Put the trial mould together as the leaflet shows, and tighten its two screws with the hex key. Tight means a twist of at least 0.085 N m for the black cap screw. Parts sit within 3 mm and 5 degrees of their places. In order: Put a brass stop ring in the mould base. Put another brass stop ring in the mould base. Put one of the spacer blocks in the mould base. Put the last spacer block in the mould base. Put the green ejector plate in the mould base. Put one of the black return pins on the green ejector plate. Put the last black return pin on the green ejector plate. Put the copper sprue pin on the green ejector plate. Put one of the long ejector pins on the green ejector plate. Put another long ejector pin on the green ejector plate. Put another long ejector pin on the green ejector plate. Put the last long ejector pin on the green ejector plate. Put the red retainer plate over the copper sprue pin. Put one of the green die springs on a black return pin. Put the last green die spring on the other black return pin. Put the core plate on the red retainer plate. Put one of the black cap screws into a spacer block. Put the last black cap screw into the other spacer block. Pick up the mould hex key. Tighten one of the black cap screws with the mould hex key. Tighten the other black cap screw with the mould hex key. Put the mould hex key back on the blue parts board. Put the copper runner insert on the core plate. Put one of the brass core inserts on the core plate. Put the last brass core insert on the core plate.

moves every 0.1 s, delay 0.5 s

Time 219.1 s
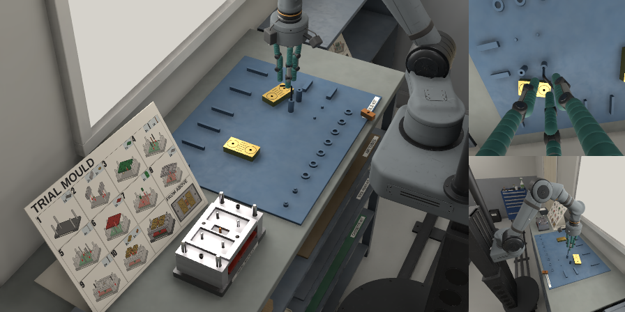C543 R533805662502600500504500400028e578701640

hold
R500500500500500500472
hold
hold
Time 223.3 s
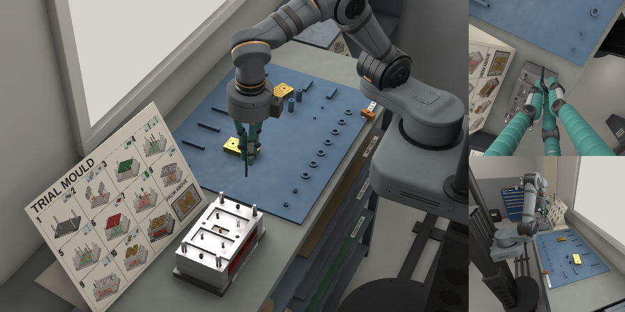C543 R504783555501600500574499567009e553699590

hold
hold
R500501501500499500500
R500503501500498500500
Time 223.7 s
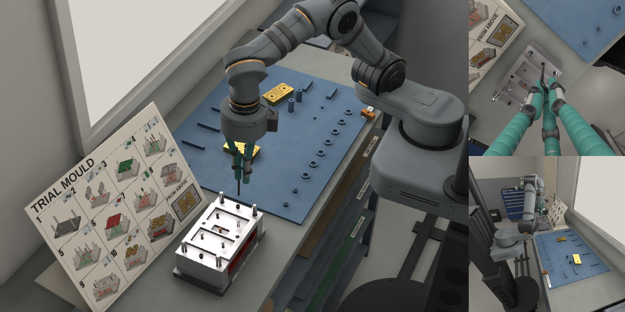C543 R501786544500600500557500582009e548703580

R500505500500497500500
R499506500500496500500
R499506500501496500500
R500505501500497500500
R500505500500497500500e500505501
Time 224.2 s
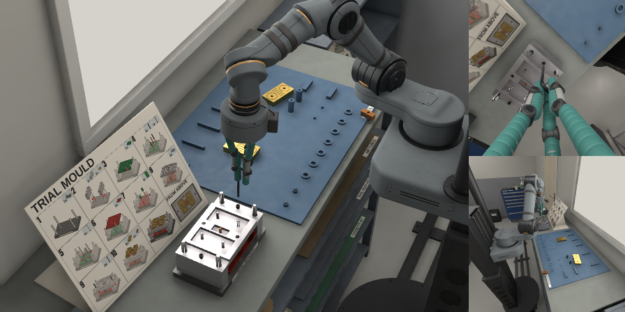C543 R501786544500600500557500582009e548703580

R499505500500497500500
R499506500500496500500
R500506500500496500500
R500505500500497501500
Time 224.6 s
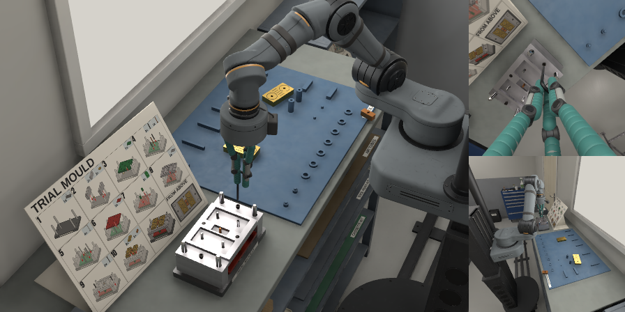C543 R501789544500600500552500585009e547703580

R500504500500498501500
R500503500
R500503500
R500502500
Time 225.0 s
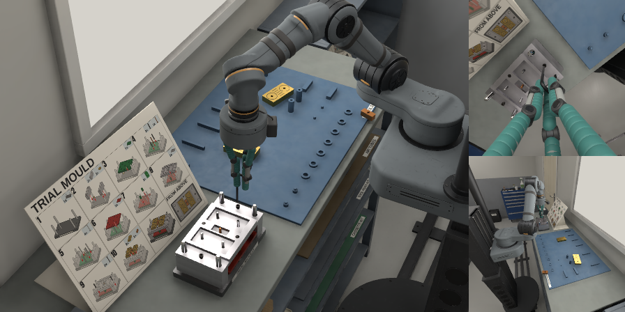C543 R500791545500600500548500588009e547705580

R500502500
R500502500
R500500500
hold
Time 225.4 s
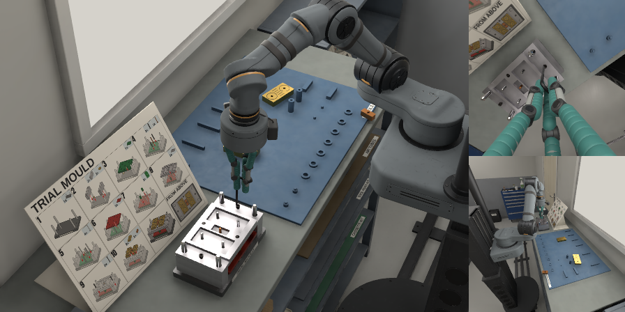C543 R500793545499600500545500589009e547705580

hold
hold
hold
hold
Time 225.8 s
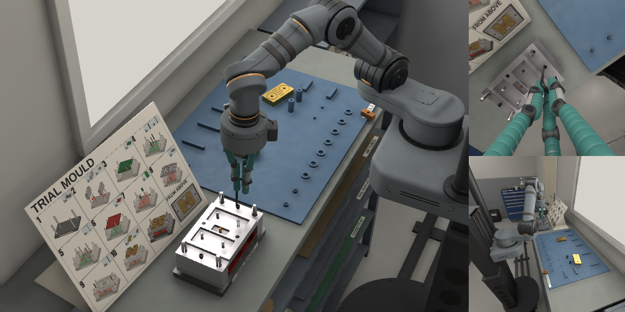C543 R500794545499600500545500589009e547706580

hold
R501499500
R502498501
R502499501
R501501500
R500503499
R500504500
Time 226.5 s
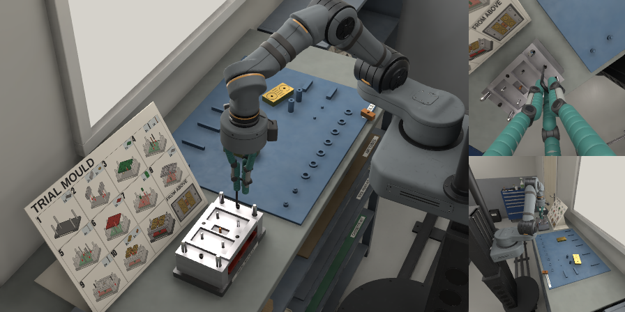C543 R500794545499600500545500589009e547706580

R500503500
hold
R500500500
hold
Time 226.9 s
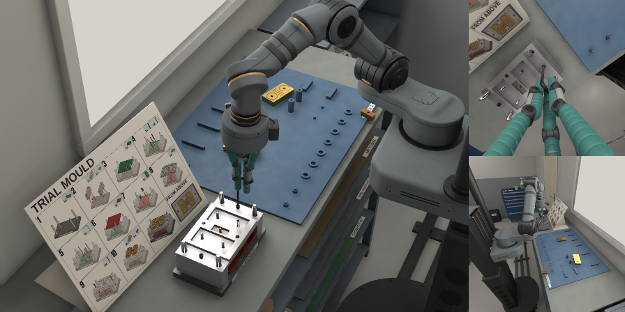C543 R501794545499600500545500589009e547705580

R500500500500502500500
R499500499500512500500
R497500498500523500500
R496500497499534500500
R495500497499542500500
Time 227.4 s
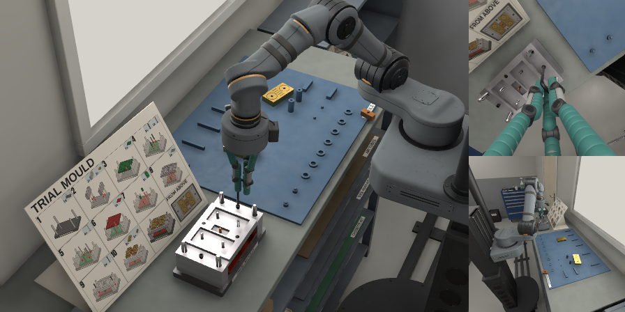C543 R501795545499600500545500589009e547706580

R493500498499548500500
R492500499499553500500
R492500500500554500500
R493500502500554500500e495509500
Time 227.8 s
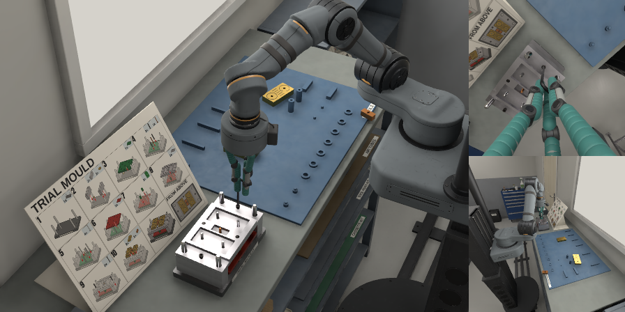C543 R501795544499600500561500580009e547706580

R493500504499555501500
R494500505499555501500
R495500506499555500500
R496500506500555500500
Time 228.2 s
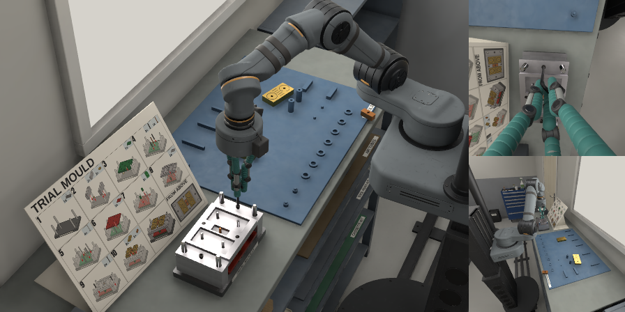C543 R498795543500600500598500519009e544708579

R498500507500555500500
R500500507499555501500
R502500507499555501500
R503500507499555500500e504504507
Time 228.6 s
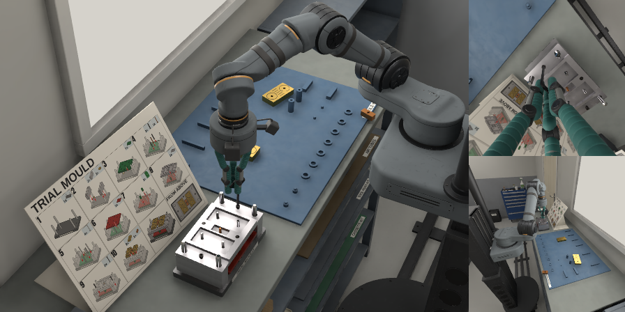C543 R495795545500600500580500440009e542711579

R504501506500555499500e504506506
R505500505500554499500
R507500504500554500500
R507500502500555500500
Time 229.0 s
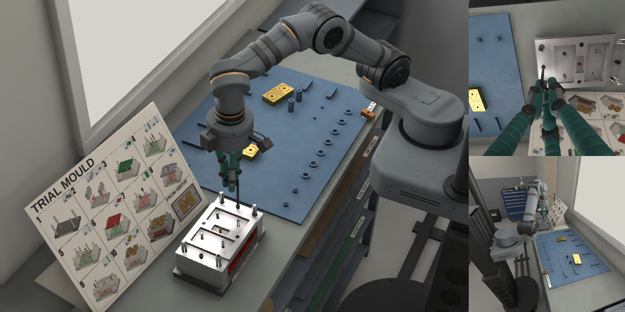C543 R494795548500600500508500400009e542711581

R508500501499555500500
R508500499499555499500
R507500497499555499500e506507501
R506500496500555499500
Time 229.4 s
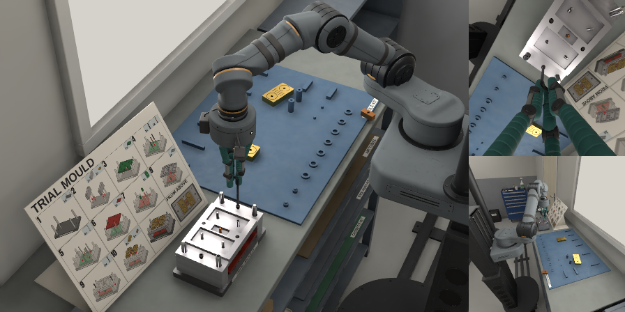C543 R496795551501600500431500428009e544713584

R506500494499555500500
R505500494499551500500
R502500496499531500500
R500500498500511500500
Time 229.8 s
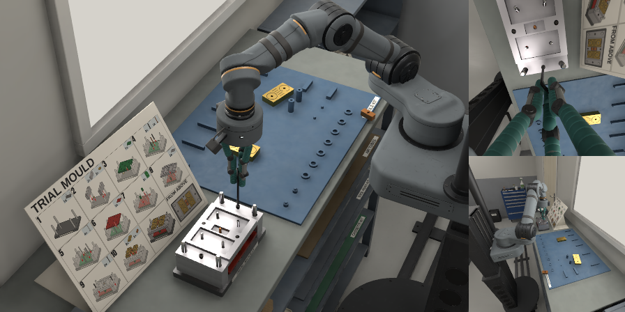C543 R499795551500600499400500504009e547713585

hold
R500500500
hold
R500497500
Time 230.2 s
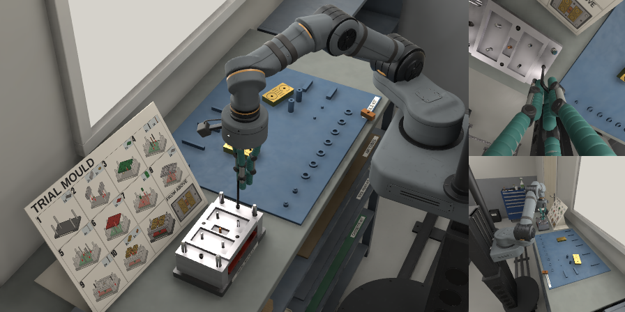C543 R502795549500600500439500579009e549716584

R500495501500496500500
R498495503500476500500
R496499505500454500500
R493501506500444500500
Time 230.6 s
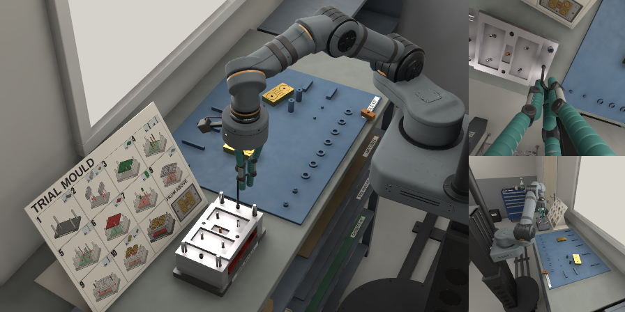C543 R502795549500600500442500582009e549716584

R493500504500442500500
R493500502501442500500e494498499
R492500501501442501500e493502498
R492500499500442500500
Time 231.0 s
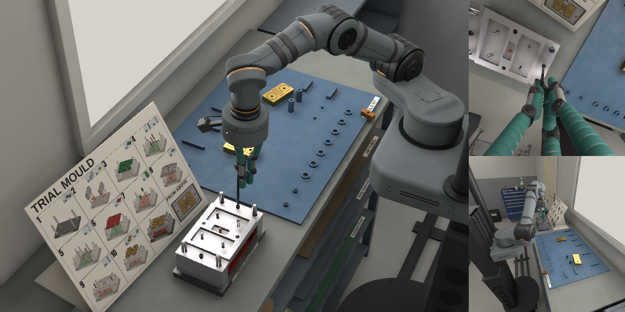C543 R501793549500600500430500571009e549714584

R492500497500442500500
R493500496501442500500
R494500494501442500500
R496500493500442500500
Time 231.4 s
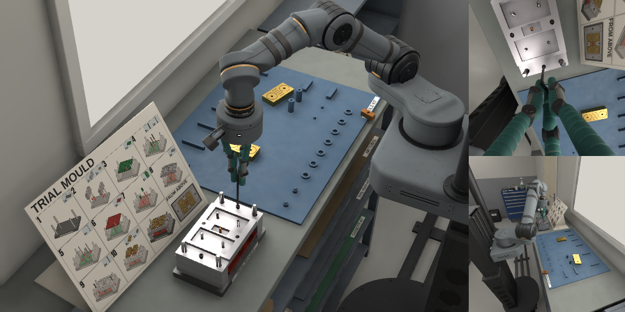C543 R498793551501600500400501492009e547712585

R498500493500442500500
R499499492500442500500
R501499492501442500500e500499494
R503500492501442500500e502500495
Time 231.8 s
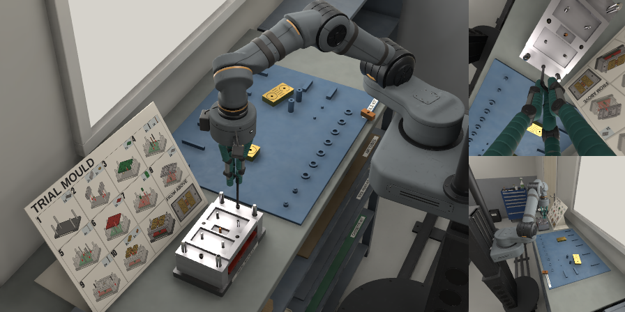C543 R495793550501600500444501417009e544712583

R504500493500442500500
R505500495500442500500
R507500497501442500500
R508500497501442500500
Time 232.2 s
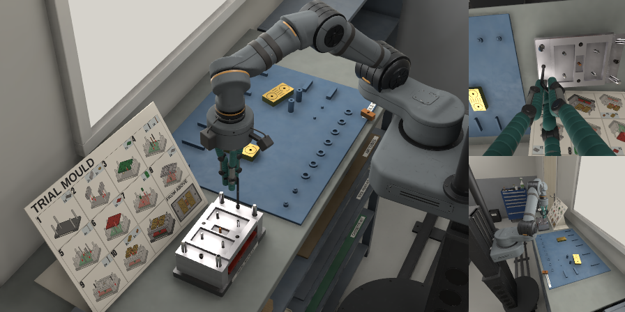C543 R494793547500600500539500408009e542710580

R509500499501442499500
R508500501500442499500
R507500503500444499500e506496505
R506500504500450500500e504498504
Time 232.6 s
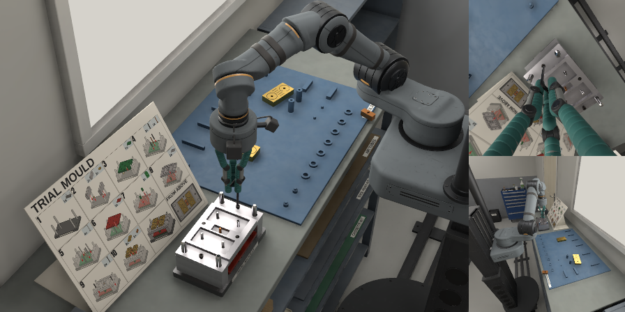C543 R495793544500600500593500463009e543709579

R505500504501459500500e505498504
R503500502501472500500
R501500501500483500500
R500501501500492500500
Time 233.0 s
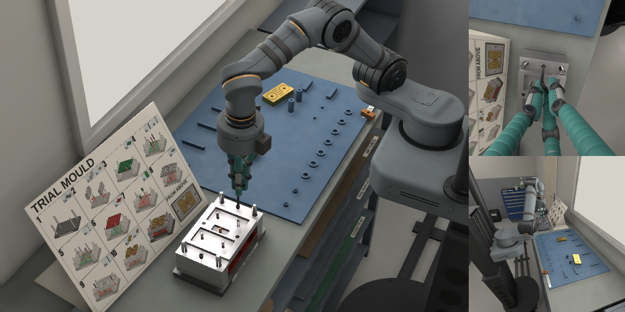C543 R499793544500600500581500558009e546706579

R500502501500498500500
R500503500
R500504500500500500500
hold
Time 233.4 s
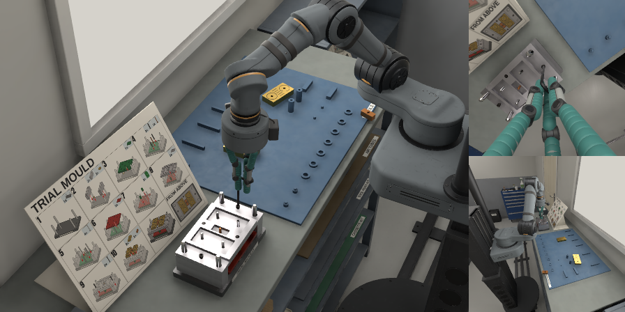C543 R501793545499600500542500591009e547705580

hold
R499500499500512500500
R498500497500525500500
R496501496500535500500
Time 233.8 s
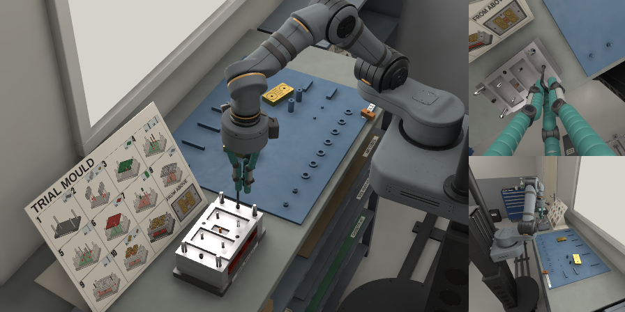C543 R501794545500600500536500593009e547705580

R495501496500543500500
R493500497499550500500
R492500498499554500500
R492501500499555500500e495507500
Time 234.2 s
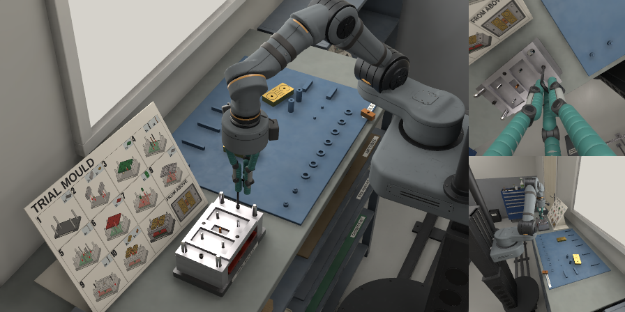C543 R501795545499600500542500591009e547706580

R492501501500556501500e496509500
R493501503500556501500
R494501505499556501500
R495501506499556500500
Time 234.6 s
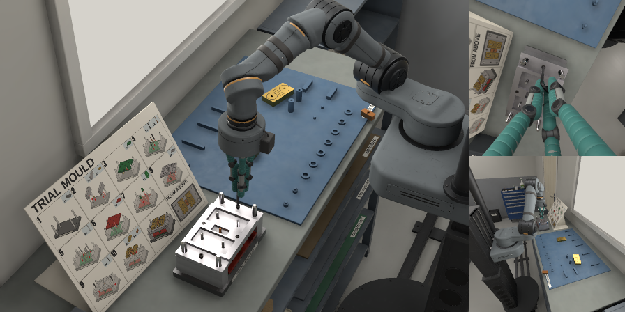C543 R499795543500600501588500547009e545707579

R496501507499556500500
R498501507500556500500
R499501507500556500500
R501501508500556500500e503505507
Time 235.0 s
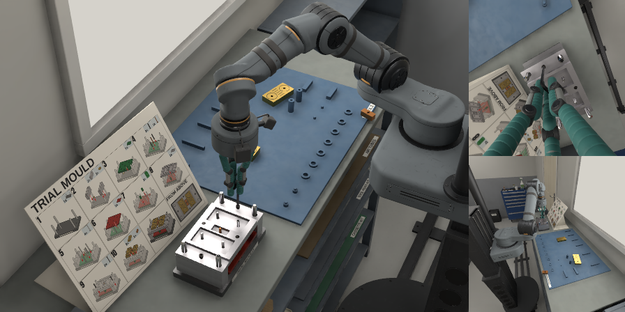C543 R496795544500600501593501464009e542710578

R503501507499556500500
R504501507499556501500
R505501505500556500500
R506501504500556500500
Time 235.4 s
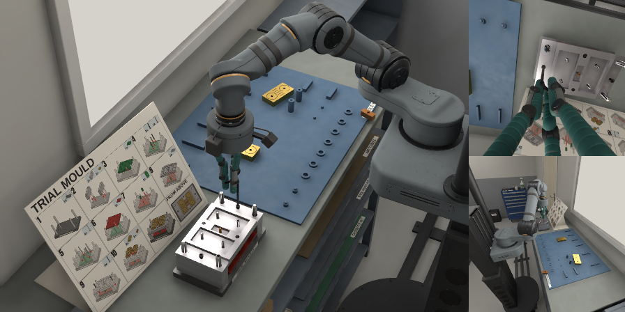C543 R494795547501600501534500406009e542711580

R507501503500556500500
R508501501499556500500
R508501499499556499500
R507501497500556499500
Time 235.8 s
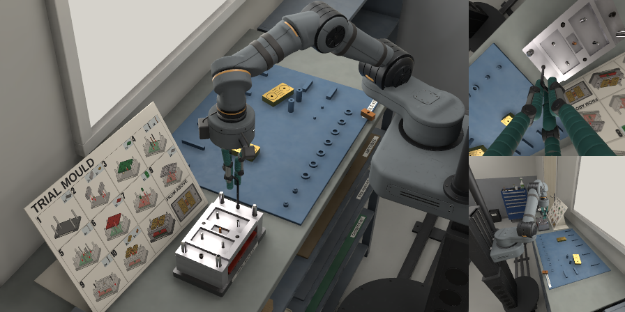C543 R495795551500600500441500419009e544712584

R507501496500556499500e506510499
R506501494499556500500
R505501494499553501500
R502501496499533500500
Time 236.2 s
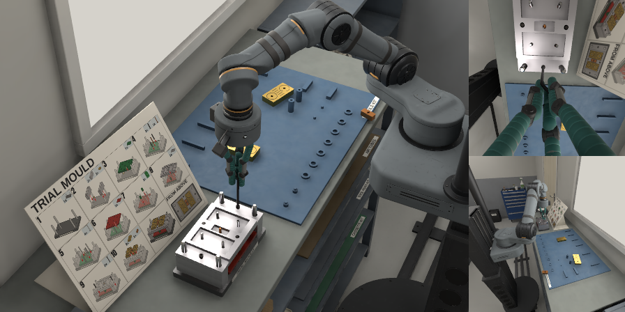C543 R498795552500600500402500481009e547712585

hold
hold
hold
R500497500500500500500
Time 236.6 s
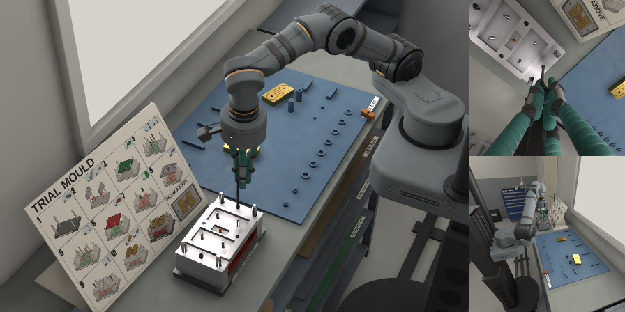C543 R501795550500600500422500562009e549715585

R499494500500496500500
R497494503500475500500
R496498506501453500500
R494500506501444500500
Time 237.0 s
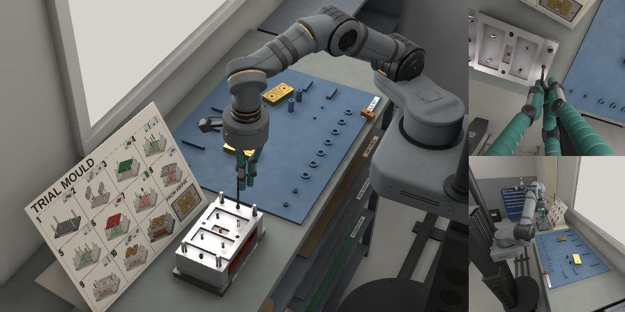C543 R502795549500600499443500582009e550716584

R493500504500442500500
R492500502500442500500e492500499
R492500501501442500500
R492500499501442500500
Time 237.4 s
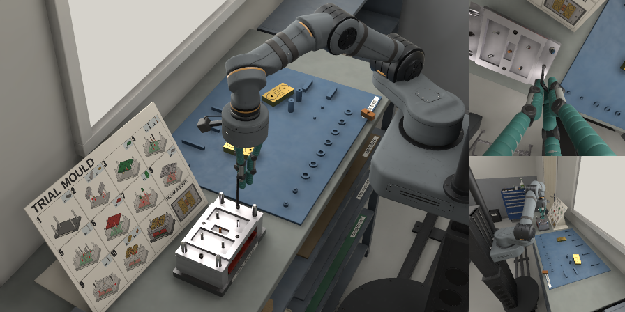C543 R501793549500600499430500572009e549714585

R492500497500442500500
R493500495500442500500
R495500495500442500500
R496500493501442500500
